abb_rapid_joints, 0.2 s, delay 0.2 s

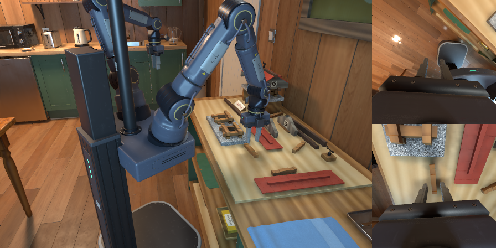R joints 8 27 -14 118 -24 32 -67, 374 -323 77, -1 0 -100, 92 -39 -1, 32. L joints 20 -7 9 114 -20 70 -5, 317 327 283, 0 0 -100, 0 -100 0, 29. Torso joints 540. Base. Camera -418 -873 610, 55 71 -44, 78 -62 -1
T_ROB_R: MoveAbsJ [7.5,26.8,-14.4,117.7,-24.0,31.7,-66.9], vmax, fine, tool0;
T_ROB_R: g_MoveTo 32.1;
T_ROB_L: MoveAbsJ [19.6,-7.0,8.9,113.6,-19.7,70.4,-4.7], vmax, fine, tool0;
T_ROB_L: g_MoveTo 29.0;
Set_torso [539.5];
Set_base [0.0,0.0,0.0];

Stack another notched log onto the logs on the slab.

T_ROB_R: MoveAbsJ [7.5,27.8,-14.7,117.8,-24.5,30.6,-66.4], vmax, fine, tool0;
T_ROB_L: MoveAbsJ [19.6,-7.0,8.9,113.6,-19.8,70.4,-4.7], vmax, fine, tool0;
